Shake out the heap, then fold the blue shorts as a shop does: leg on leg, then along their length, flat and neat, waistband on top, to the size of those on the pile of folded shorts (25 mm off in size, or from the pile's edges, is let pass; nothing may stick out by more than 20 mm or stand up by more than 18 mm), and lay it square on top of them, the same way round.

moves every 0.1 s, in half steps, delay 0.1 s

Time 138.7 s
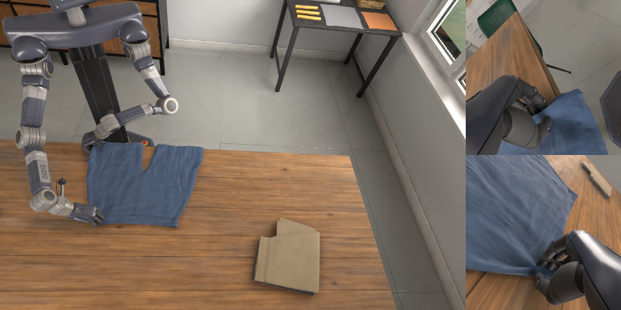C554 R388818380503600500600497509009t516539621i521562624m504564624r488562622l472564609e323763441 L365818475498600500600502503006t516458620i520440623m504433624r488433621l472431609e450782521

R496508502r500498500l500498500 L502506501t499507503m500501501r500504500l500504500
Rt500497501i500501501r500498500l500498500 Lt499507502m500500501
Rt500497501 L502508501i500498501r500502500l500502500
L502508501t500507502i500498501
Rt500498500i500502501m500500501r500501500 Lt500507502
Rt500496500i500504501m500502501r500505500l500504500 L502506501t500510503i500495501m500498501r500497501l500496500
Rt500493500i500506501m500504501r500509500l500508500 Lt500513503i501493501m500497501r500493500l500493500
Ri500507501r500509500l500509500 Lt500513503i501493501r500492500l500492500
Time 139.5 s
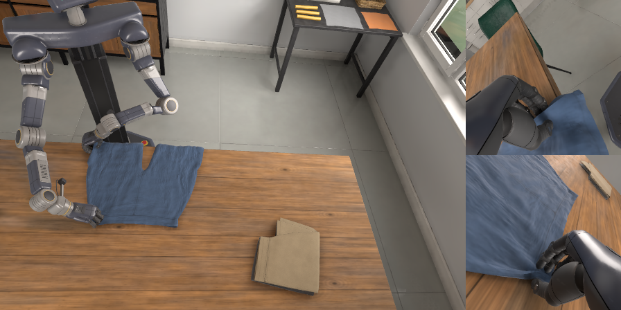C554 R388818380503600500600497508017t515531624i521562625m504565624r488561622l472562609e323763441 L365818475498600500600502503011t515463622i520438624m504434625r488438621l472436609e450782521

Ri501508501m500505501 Lt500514503i501494501
Rt500497501i501508501 Lt500514502m500498500
R501508503i501508501m500504501 Lt500515502i500497500
Rm500504501 L504508500t500516502
Rt500502500i500501501m500501501r500494500l501495500 Lt500503502i499501500m500501500r500506500l500506500
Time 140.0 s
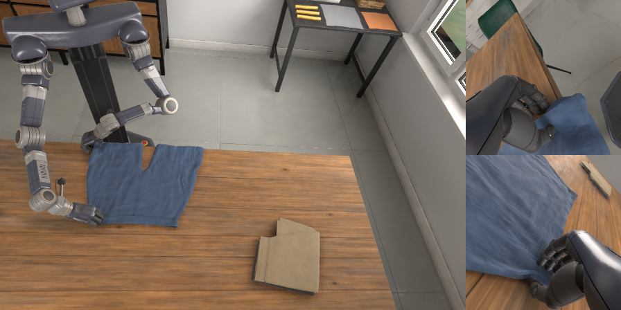C554 R387818380503600500600497508028t515526624i521568625m504569625r488570622l472571609e323763441 L365818475498600500600502503024t515470623i522430625m504431625r487430621l472429609e450782521

R498508503t500509498i500496500m500498500 Lt501493499i499506499m500503499
Rt501517495i500492498m500496499 Lt500501501i500503500m500502500r500501500l501501500
Rt501520494i500489497m500494499l500498500 L502506501t501494499i500504499m500503499r500502500l501502500
Rt503525490i499485496m500492498r500499500l500498500 Lt502486496i500507498m500505499
R496506502r500499500 Lt500501501i500501500m500500501r500503500
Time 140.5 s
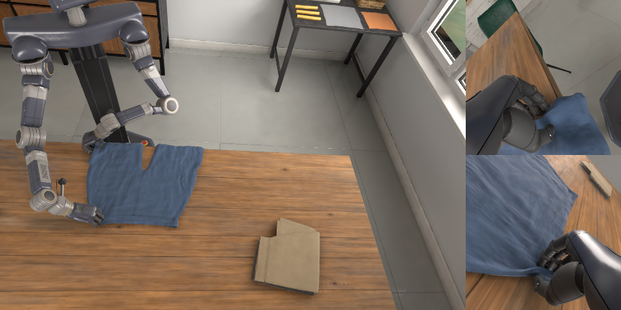C554 R388818380503600500600497508010t516539621i521563624m504566624r488564622l473566609e324763441 L365818475498600500600502503020t515469623i521434625m504433625r487434621l473432609e450782521

R496506502t501511496r500497500l500497500 Lt501490498i500506499m500503500r500503500l500502500
R496508502t500505498i500493498m500497500r500497500l500497500 L499504502t502483493i500511497m500506498r500503500l500503500
Rt500500501i500495500m500499501r500497500l500497500 Lt502484494i500511497m500506498r500503500
Rt500497502i500497500r500497500l500497500 Lt501493498i500505499m500504499r500503500l500503500
Rt499495502i500498500m500500501 L500506500t500499500i500503500m500501500r500503500l500503500
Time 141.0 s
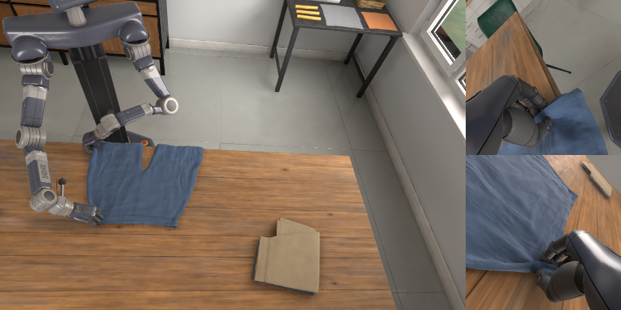C554 R388818380503600500600497509001t516545620i521561624m504562624r488561622l473562609e323763441 L365818475498600500600502503001t516456620i521441623m504439623r487439622l473437609e450782521

Rt499495502m500500501r500497500l500498500 Lt500502501i500501500
Rt499495502i500499500l500498500 Lt500504502i500500501m500501501r500502500l500502500
Rt500496502i500500501 L502508501t500505502i500499501m500500501
Rt500497501l500499500 Lt500506502i500498501
Rt500496501i500501501m500501501r500503500l500503500 Lt499507503i500497501m500499501r500498500l500498500
Rm500499501r500504500l500504500 L502508501t499506502r500501500l500501500
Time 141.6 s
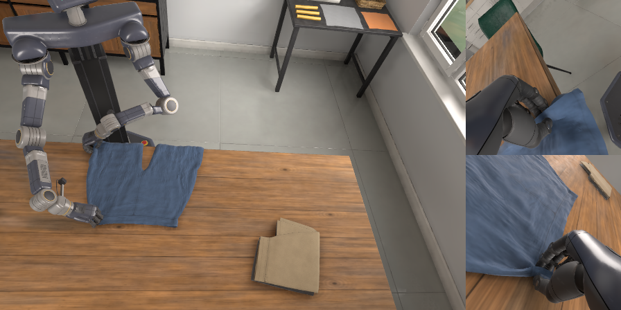C554 R388818380503600500600497508009t515537624i521560625m504561624r488557622l473559609e324763441 L365818475498600500600502503003t516459621i521442624m504439624r487442622l473440609e450782521

Rt500497501l500504500 Lt500500501i500501500m500501500
L502508501t501494498i499505499m500503499
hold
Rt500504499i500499500r500495500l500494500 L502506501t502486495i499509497m500505499r500501500l500501500
Rt501513496i500495498m500497499r500494500 Lt502483493i500511496m500505498
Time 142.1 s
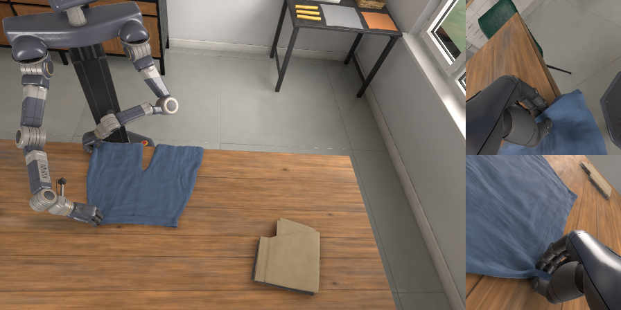C554 R388818380503600500600497509013t515533625i521560625m504561625r488561622l472563609e324763441 L365818475498600500600502503002t515459622i521442625m504440624r487443622l473441609e450782521

Rt502520493i500491497m500495498 Lr500501500
R495510501t502518493i500491497 L500508500t502486494m501505498r500502500l500501500
Rt503522489i499486495m500494498 Lt503477488i499515494m501508497
Rt504529483i499482492m501492496 Lt503475487i499516494l500501500
Rt504531481i499480491m501491496 Lt504469482i498520491m500510496
Rt505532481i499479491m501490496 Lt504468481i498521491l500501500
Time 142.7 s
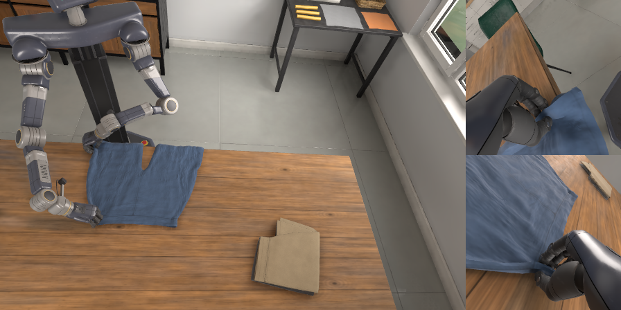C554 R388818380503600500600497509000t516543621i521558625m504558624r488555622l472557609e324763441 L365818475498600500600502503000t517457622i522442625m504442624r487445622l472443609e450782521

Rr500499500l500499500 L501506503t504467480m500510496r500501500
Rt504531481m500489496 Li498522490m501510496r500502500l500501500
Ri495478490r500498500l500498500 Ll500501500
Rt505531481 L499508502i498523490m501510496l500501500
Lt504468480m501511495l500501500
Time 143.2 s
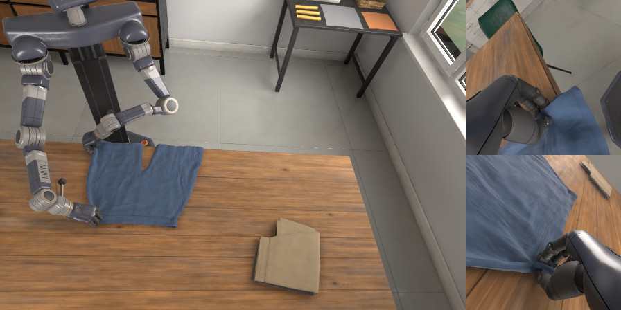C554 R388818380503600500600497508000t516545621i524558625m505558624r488554622l472556609e323763441 L365818475498600500600502503000t518455621i524442625m504443624r487446622l472444609e450782521

Rm500489495 L501508503
Lr500501500l500501500
Rt505532480 Lt505468480i499524489
L500506500
hold
hold
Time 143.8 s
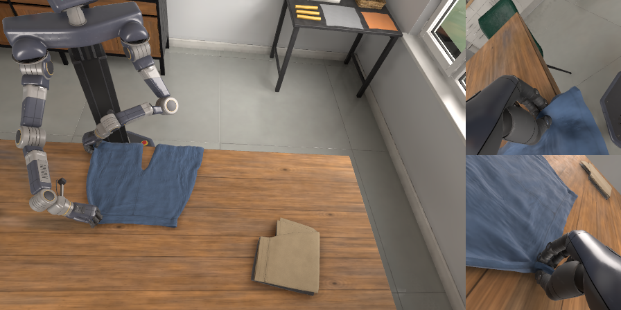C554 R388818380503600500600497508000t516545621i524558625m504558624r488553622l472555609e324763441 L365818475498600500600502503000t517455621i522442625m504443624r487447622l472446609e450782521

hold
Rm500488495
hold
L501506503
R499504502i495477490 L503500502
R499500502 L505492503
R501492503r500499500 L511480502t504468480r500501500
R502484504l500499500 L515468502
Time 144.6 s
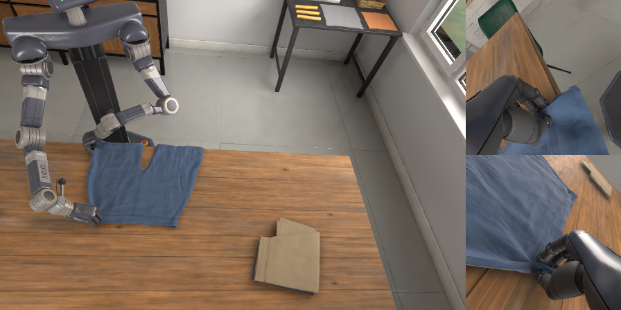C554 R388817380503600500600497508000t516545621i525557625m503558625r488553622l472555609e324763441 L366817475498600500600502503000t517454621i523441625m504444624r487447622l472446609e450782521

R503478502t505532480i495477489 L519460504l500501500
R506474501r500499500 L520458505
R506476501 L521460503
R509478501m502488495 L524462502
R509480501 L529462503
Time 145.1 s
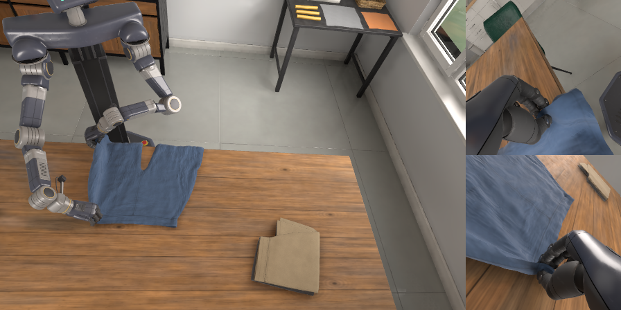C554 R389812380502600500600498508000t513546621i521558625m503558625r488552622l472554609e323762440 L371806475498600500600502503000t517454621i523441626m504444624r487448622l472447609e453779520

R510480503 L529462503
R510482503 L530462504
R508484502m500487494 L532464505
R508484502 L533466503e523482500
R510484503 L534468501
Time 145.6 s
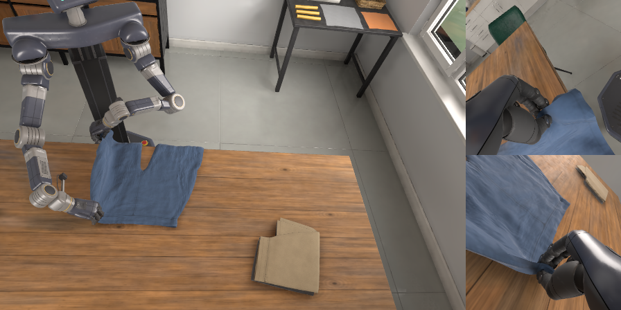C554 R392808380502600500600498508000t514546621i521558625m503558625r488552622l472554609e324760439 L380796475498600500600502503000t517454621i523441626m504444624r487448622l472447609e458776521

R511484502i499475488 L536470502
R512482503 L537470503
R512482503 L537472503501500503500
R514482504499502502500l500499500 L537474503500500504500
R514482504501502503500 L540476502500500504500
